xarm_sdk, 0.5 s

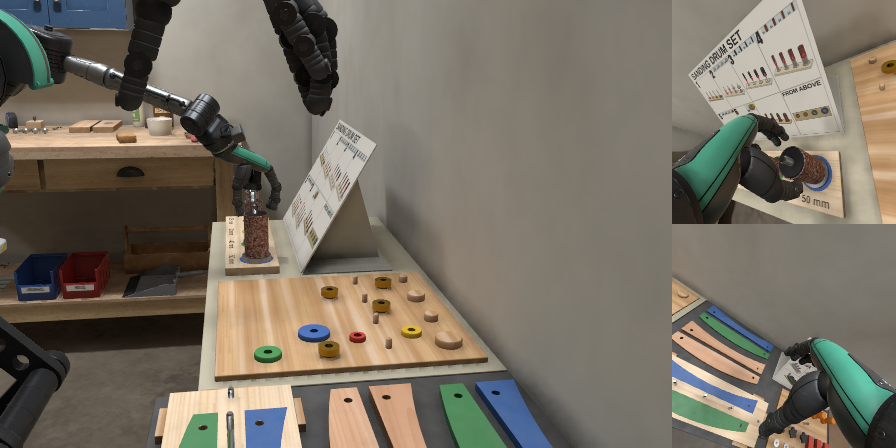R 418 -384 414, 0 0 -100, 100 0 0, 96, tips 15 -12 123, 21 106 124, 4 106 125, -13 107 122, -28 104 102. L 432 470 121, 2 2 -100, -84 -54 -3, 61, tips 15 -9 125, 24 -84 125, 6 -84 125, -10 -40 64, -22 -40 57. Base. Camera 439 -808 445, 12 95 -27, 99 -12 1
right.set_servo_cartesian([417.6, -383.9, 414.0, -179.9, 0.1, 90.0])
right.set_gripper_position(850)
right.move_thumb(15.0, -12.0, 123.1)
right.move_index(21.1, 105.6, 124.2)
right.move_middle(4.0, 106.2, 125.3)
right.move_ring(-12.5, 106.7, 121.6)
right.move_little(-28.1, 104.4, 102.2)
left.set_servo_cartesian([431.6, 470.3, 121.1, -178.4, 0.2, -57.2])
left.set_gripper_position(537)
left.move_thumb(15.2, -8.6, 124.6)
left.move_index(23.9, -84.2, 125.5)
left.move_middle(6.3, -84.3, 125.4)
left.move_ring(-9.7, -39.6, 63.7)
left.move_little(-21.6, -39.9, 57.3)
base.move(0.0, 0.0, 0.0)

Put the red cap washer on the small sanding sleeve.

right.set_servo_cartesian([417.3, -384.2, 414.0, -179.9, 0.1, 90.0])
right.move_thumb(14.9, -11.9, 123.1)
left.set_servo_cartesian([430.2, 469.7, 154.5, -178.5, 0.3, -57.2])
left.set_gripper_position(531)
left.move_thumb(15.2, -9.6, 124.6)
left.move_index(23.8, -83.8, 125.4)
left.move_middle(6.2, -84.2, 125.4)
left.move_ring(-9.8, -40.2, 65.4)
left.move_little(-21.3, -39.3, 59.0)
base.move(-0.1, -0.2, 0.0)
